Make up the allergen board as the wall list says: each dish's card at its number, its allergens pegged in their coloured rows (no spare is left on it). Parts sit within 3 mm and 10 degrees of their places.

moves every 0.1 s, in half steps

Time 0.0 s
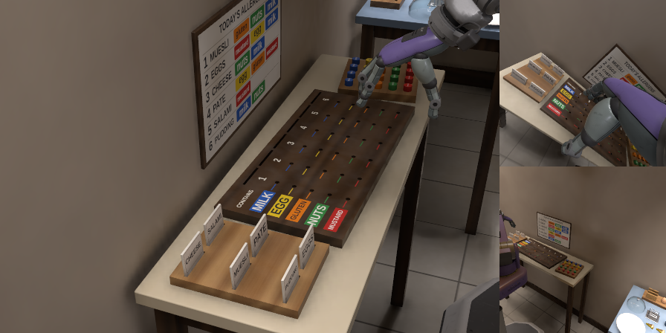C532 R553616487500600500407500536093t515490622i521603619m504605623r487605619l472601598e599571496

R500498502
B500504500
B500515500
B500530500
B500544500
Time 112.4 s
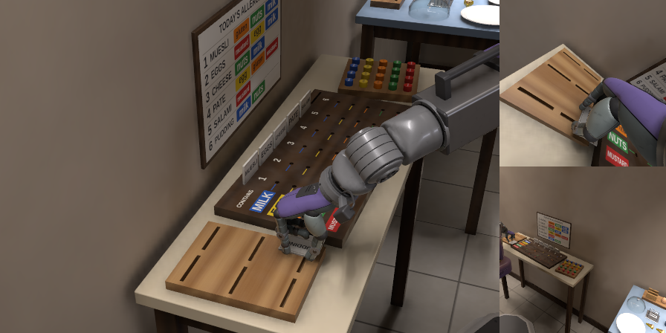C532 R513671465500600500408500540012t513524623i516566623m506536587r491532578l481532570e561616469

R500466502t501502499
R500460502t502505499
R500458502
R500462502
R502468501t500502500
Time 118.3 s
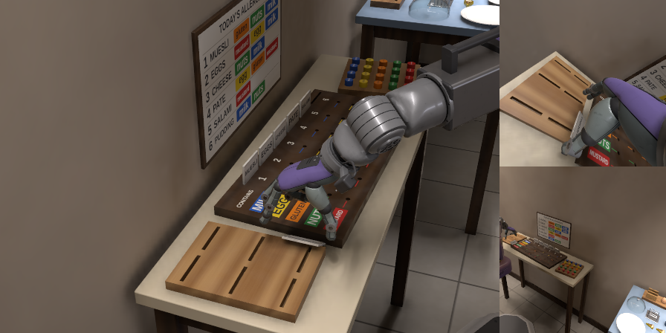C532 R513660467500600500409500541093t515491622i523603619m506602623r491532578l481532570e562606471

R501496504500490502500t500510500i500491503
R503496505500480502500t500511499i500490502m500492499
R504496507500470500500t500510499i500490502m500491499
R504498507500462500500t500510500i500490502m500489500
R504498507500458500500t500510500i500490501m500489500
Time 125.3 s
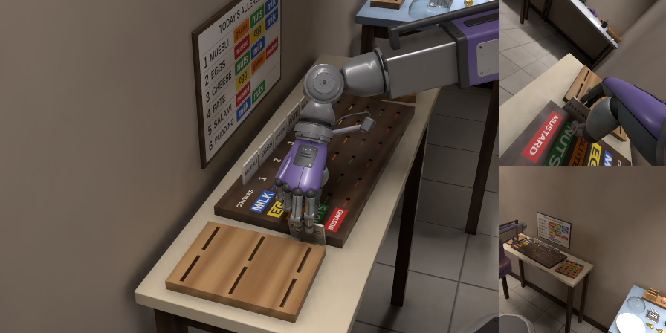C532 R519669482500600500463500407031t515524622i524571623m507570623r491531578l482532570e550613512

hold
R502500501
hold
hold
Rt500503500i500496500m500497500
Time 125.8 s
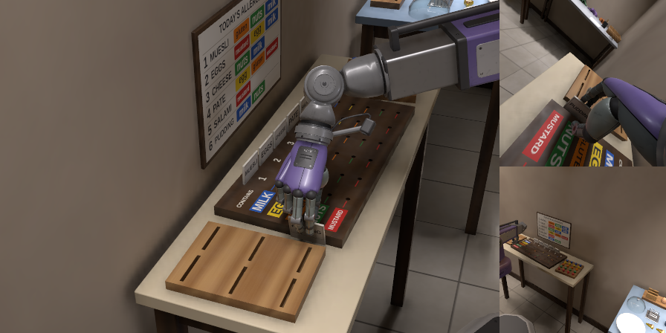C532 R519669482500600500463500407031t515525622i524571623m507570623r491531578l482532570e550614512

Rt500505500i500495500m500495500
Ri500495500
Rt500504500i500494500m500495500
Rt500504500i500495499m500495500
Rt500504500i500495499m500495500
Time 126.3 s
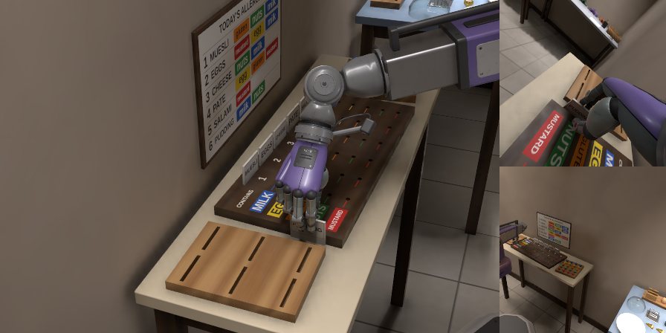C532 R519669482500600500463500407016t515531622i524562623m507563623r491531578l482532570e550614512

Rt500504500i500496499m500495500
Rt500504500i500499500m500495500
Rt499504500m500495500
R500498502t499504500m500495500
Rt500504500i500499500m500495500
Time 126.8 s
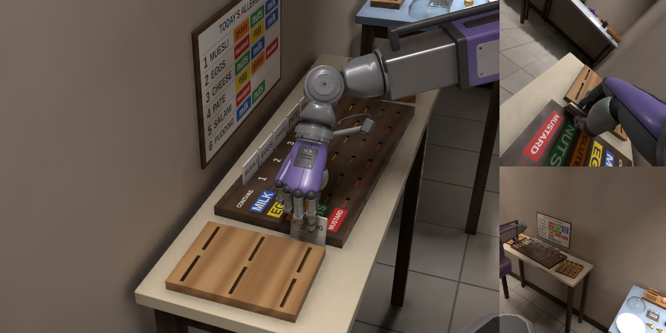C532 R519669482500600500463500407007t515536622i524561622m507556623r491531578l482532570e550614512

Rt500504500m500495500
Rt501500500m499500500
Rt500499500i500498500
Ri500496499
hold
Ri500496499
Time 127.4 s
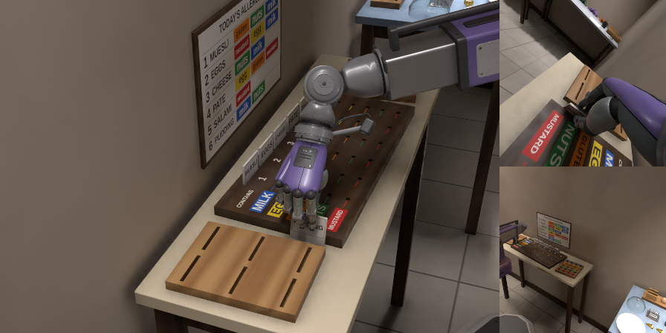C532 R519669482500600500463500407004t515536622i524556621m506555623r491531578l482532570e550614512

hold
Ri500497500
Rt500503499i500501500m500499499
Rt501509497i499498499m500496498r500500498l501500499
Rt501513495i499496499m500494497r500499496l501499496
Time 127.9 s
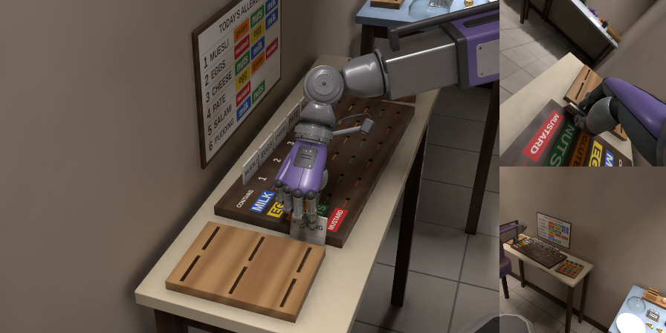C532 R519669482500600500463500407002t515538622i524555621m506554623r491531578l482532570e550614512

Rt501513495i498493498m500493497l502499496
Rr500499496l502499496
Rr500499496l502500496
Rr500499496l501500496
Rr500499496l501499496
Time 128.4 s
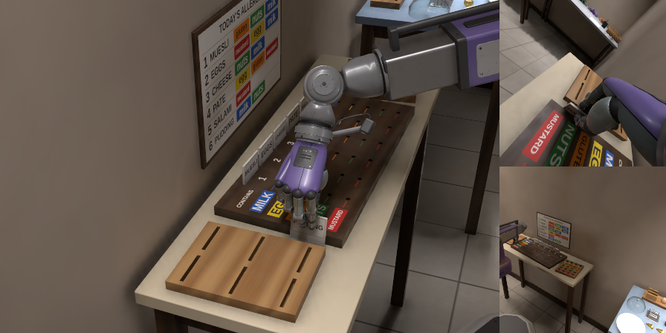C532 R519669482500600500463500407000t515539621i523554621m506554622r492529572l484531563e550614512

Rr500499496l500499496
Rr500499496
R502496501r500499496l500500498
R502490501r500499496l500501498
R502484501
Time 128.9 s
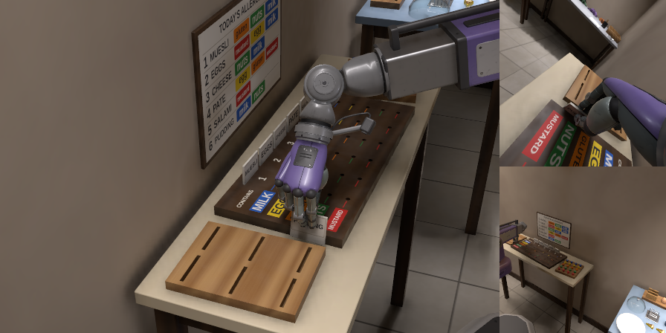C532 R519668482500600500463500407000t515539622i523554621m506553622r492528567l483531558e550613512

R502478501
R500474502r500501498
R500472502
R500474502
R502478500m499493497r500501497l501500500
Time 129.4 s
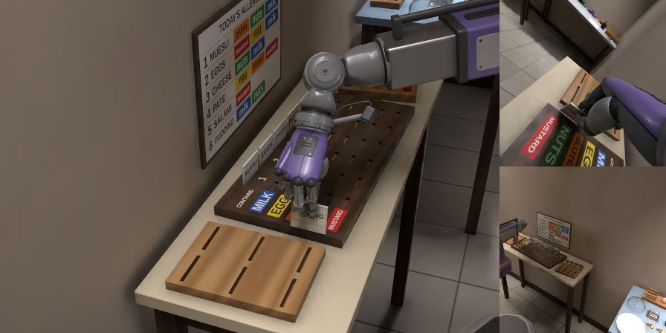C532 R519663482500600500463500407000t515539621i523554621m506553622r492528565l483531557e550609512

R502482500
hold
hold
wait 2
R502494501
R502488501
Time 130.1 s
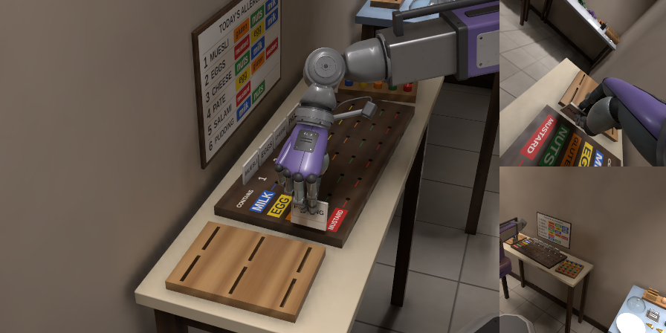C532 R519661482500600500463500407000t515539622i523554621m506553623r492529564l483531556e550607512

R501476506
R501466512498504500500
R502458534498512500500
R504458561498520500500
R508468591498530500500
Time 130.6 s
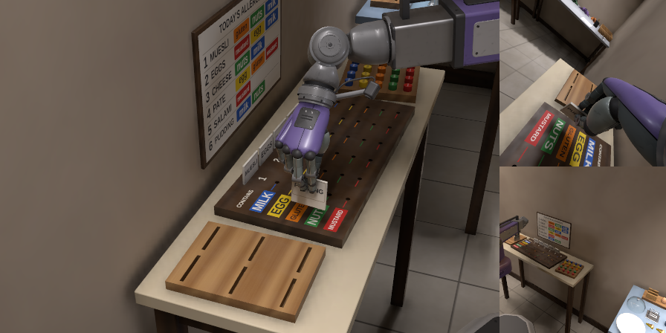C532 R519653490500600499455499411000t515539622i523554621m506553623r492529564l483531556e553601517

R507480612496538501500
R508490619496542501500
R507496622496542501500
R509498623498542500500
R510500625498544500500t500511496i500495499
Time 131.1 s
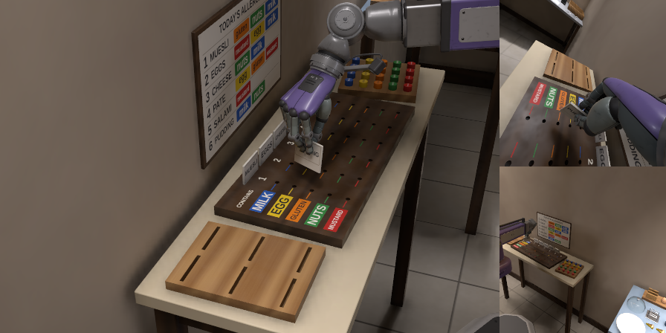C532 R521651518499600495428496431000t515539622i523554621m506553623r492529564l483531556e563600537

R512500625499544502500
R512500625499544502500
R512498625499542502500
R512498627499542502500
R514500626499544504500
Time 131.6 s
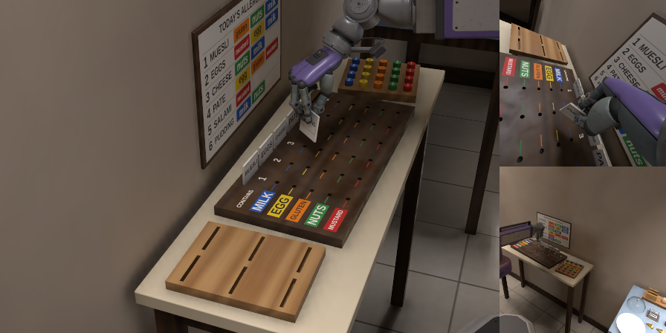C532 R523651547495600494408493460000t515539622i524553621m506553623r492529564l483531556e572600555

R514500626499544504500
R514500626500544502500
R516500626500544502500
R517500628501544504500
R518500625501544504500
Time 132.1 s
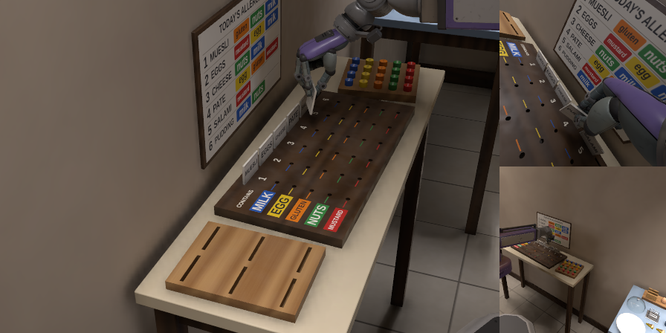C532 R526651577490599495401490495000t515539622i524553621m506553623r492529564l483531556e580601571

R518500625501544504500
R520500623501544504500
R519500621501542504500
R519500611500538502500
R516504591500532502500
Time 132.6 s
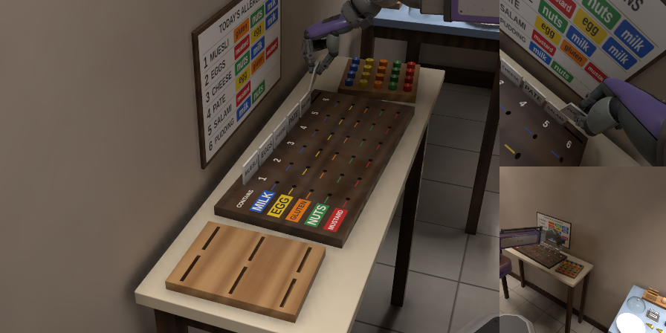C532 R530651603487599498404488526000t515539622i524553621m506553623r492529564l483531556e584602586

R513510569502524501500
R508528543502516501500
R504544524
R502548508502504500500
R500540502
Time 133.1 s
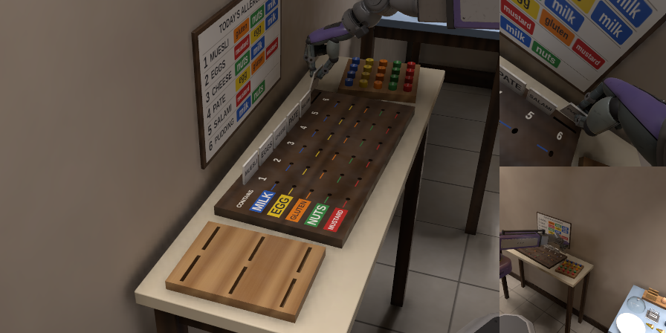C532 R532660613486599500408487537000t515539622i524553621m506553623r492529564l483531556e585608591

R502524500
Rt502511496i499496499m500493496
hold
hold
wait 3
R503502497498500500500
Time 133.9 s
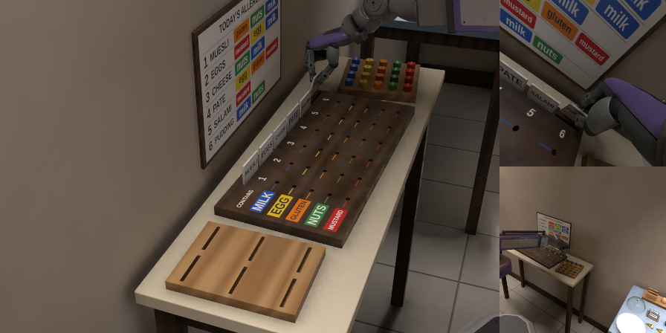C532 R532662613486599501408487537000t515539622i524553621m507553622r492529564l483531556e585611590

R507506494
R507508494498500500500
R505508497
R504506499
R506504501
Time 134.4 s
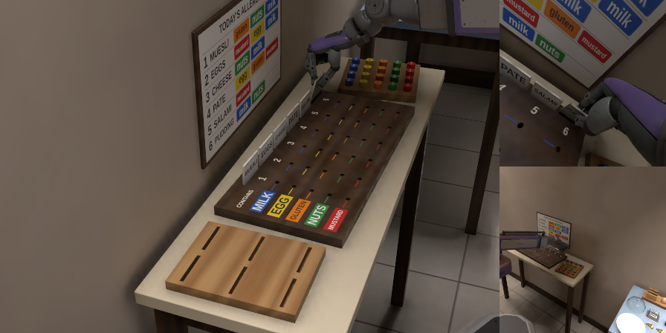C532 R533664612486599499408487537000t515539622i524553621m507553622r492529564l483531556e586612590

R506502501
R506502501
R504502501500500498500
R503502503497500497500
R497502503498500490500
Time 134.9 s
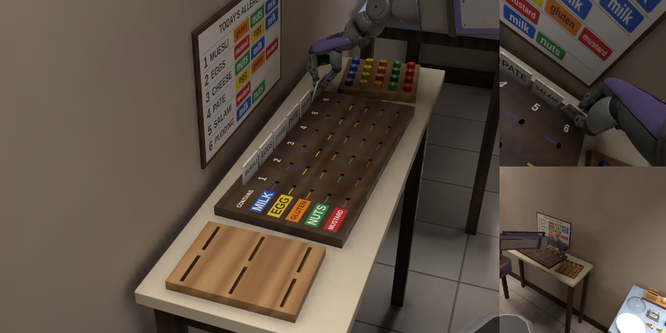C532 R534665612487599499408488538000t515539622i524553621m507553622r492529564l483531556e586613590

R492506502498500482500
R486510501498498476500
R486514501496500474500
R488512503497500478500
R492508502497500486500
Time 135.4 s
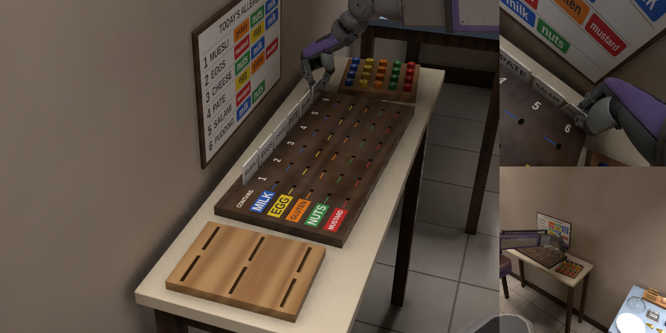C532 R532667613504600496407505537000t515539622i524553621m507553622r492529564l483531556e576611593

hold
hold
R502500500
hold
hold
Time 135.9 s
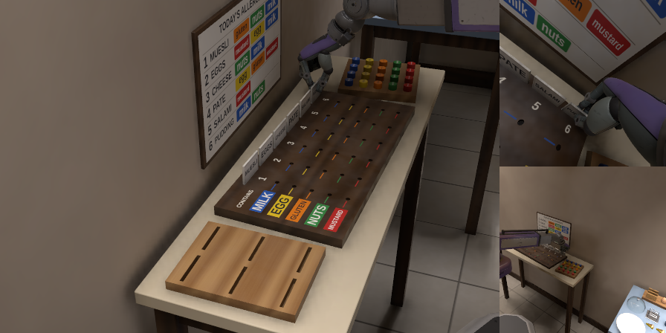C532 R531668613506600496407508537000t515539622i524553621m507553622r492529564l483531556e575611593

Rt500506498i499498499m499497498r500500499
R502498500t500499500i500499500m500499500r500500501
Ri500501500m500501500r499500500
Rr500500499
Rt500500499i500501501m500501500r500500499
R500498500t500499500i500502501m500502500
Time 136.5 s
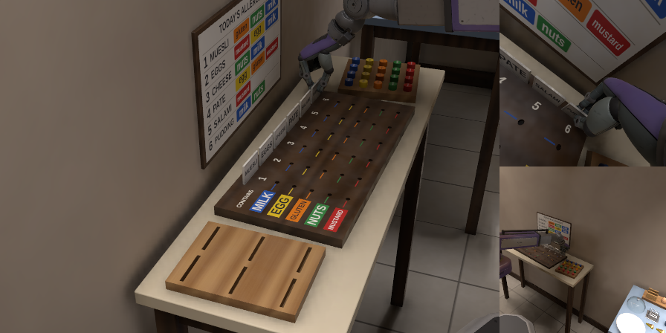C532 R531668613506600496407508537003t515537622i524555621m507554622r493529565l483531556e575611593

R500496500t500495500i500505501m500505500r500500501l500500501
R500490500t500492500i500510502m500509500r499500503l499500502
R502478500t500490500i500512501m500512500r499501509l499500508
R502466500t500489500i500513501m500513501l500499508
R504456499500496500500t500490500i500511500m500511500l500501509
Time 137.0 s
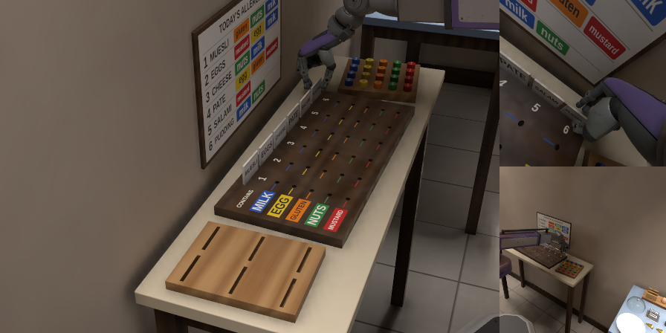C532 R531664612506600495407508537026t515526622i524568624m507567623r492529572l482531563e575608593

R506452499500492500500t500494500r500502504l500502505
R509458494500484500500t500498500i500503499r500501503l500502505
R512468491500474502500r500501503l500501502
R518482487500464502500l500501502
R521492485500460502500l500500502
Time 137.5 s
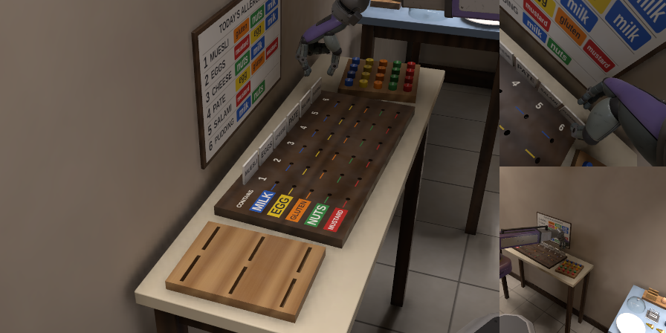C532 R533656611506600497403507522038t515521622i524574623m507574622r492531578l482532569e578601595

R523496484500458502500
R521498485500458502500
R521498485500456502500
R521500485500456502500
R523500484499456502500
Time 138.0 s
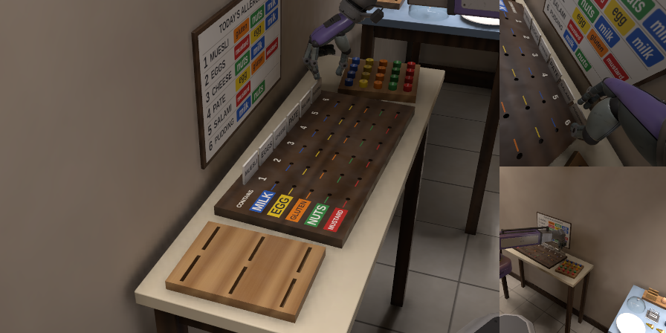C532 R538656607505600500401505487038t515521622i524574623m507574622r492531578l482532570e581601598

R523500484499456502500
R523498484499458502500
R521498485498458500500
R521498485498458500500
R521498485498456500500
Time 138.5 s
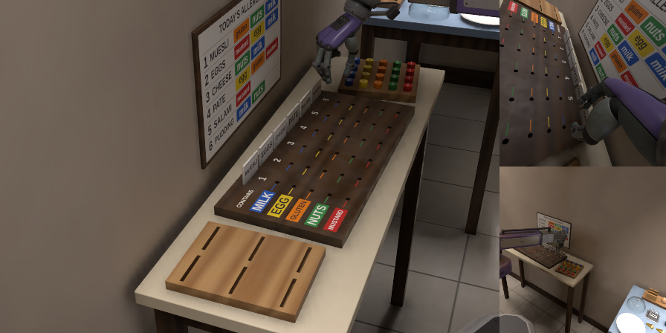C532 R543656603504600501412504453038t515521622i524574623m507574622r492531578l482532570e582602602

R523498484499456502500
R521500485499456502500
R521500485499458502500
R521500485498458500500
R523498484498458500500
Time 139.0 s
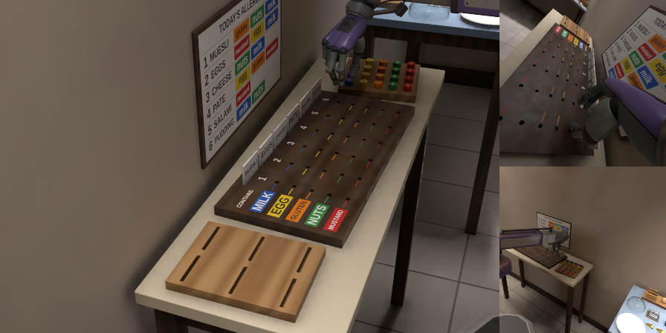C532 R548656600501600501434502425038t515521622i524574623m507574622r492531578l482532570e581602605

R521498485498456500500
R521498485498456500500
R519498485498458500500
R519500485498464500500
R516500488498468500500
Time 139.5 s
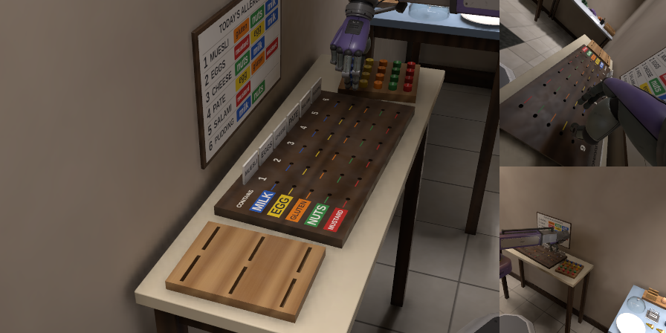C532 R552656596500600500464500407038t515521622i524574623m507574622r492531578l482532570e578603606

R512500491498476500500
R509498496500484500500
hold
R504498499
hold
hold
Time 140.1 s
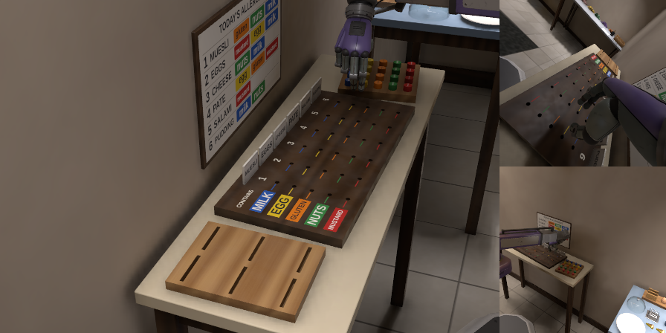C532 R554656595500600500475500403038t515521622i524574623m507574622r492531578l482532570e576603606

hold
hold
B500494500
B500482500
B500469500
B500457500
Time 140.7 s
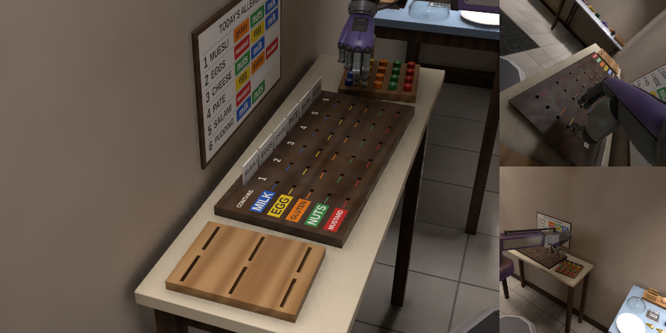C532 R556656600500600500475500403038t515521622i524574623m507574622r492531578l482532570e579603612

B500448500
B500441500
B501436500
B501434500
B500434500
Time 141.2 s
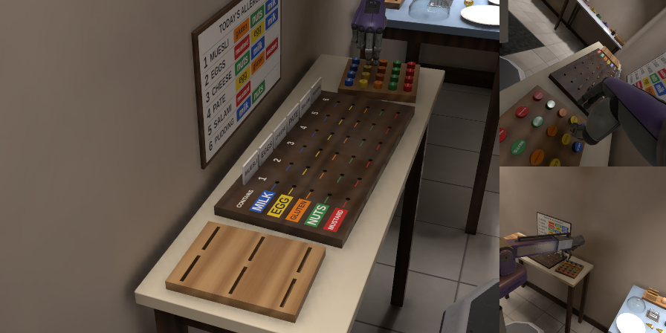C532 R569656633500600500475500403038t515521622i524574623m507574622r492531578l482532570e590603641

B500437500
B500444500
B500453500
B500462500
B500474500
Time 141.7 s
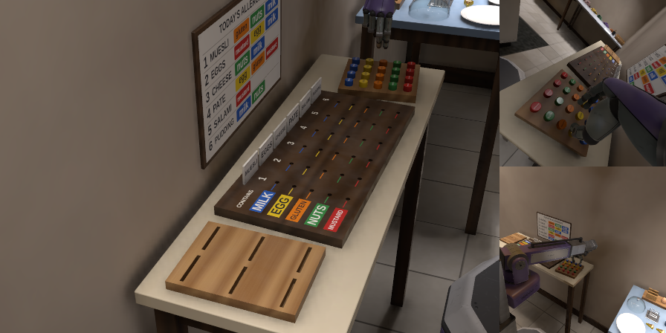C532 R578656657499600500475500403038t515521622i524574623m507574622r492531578l482532570e600603667

B500487500
hold
hold
hold
hold
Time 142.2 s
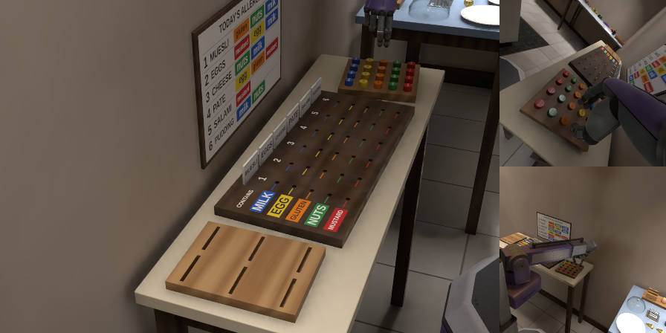C532 R579656658500600500475500403038t515521622i524574623m507574622r492531578l482532570e601603669

R500504500
R500510498
R497524497500498500500
R497536495
R497544495500498500500
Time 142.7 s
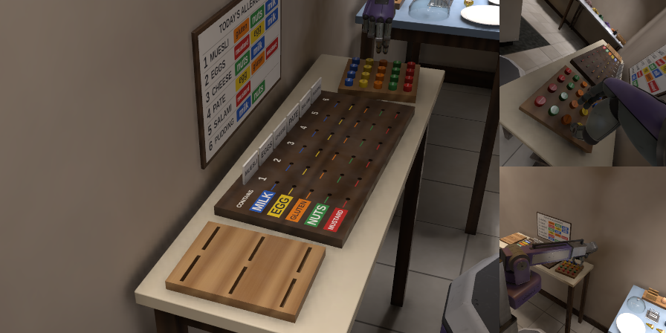C532 R578661657500600500476500403038t515521622i524574623m507574622r492531578l482532570e600606669

R497540495
R497530495
R499518496
R500508498
hold
